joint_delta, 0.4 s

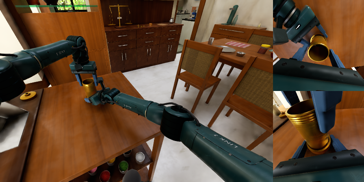R joints 67 -15 -81 36 -118 17 2, 636 237 15, 57 69 -44, 78 -63 1, 76. L joints 96 20 -99 38 -81 90 -164, 639 240 101, 0 0 -100, 4 100 0, 72. Torso joints 301. Base. Camera 116 -3 443, 79 -3 -61, -3 -100 0

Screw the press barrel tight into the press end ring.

R500500500500501500499490 L503501496499507500928500 B500500500
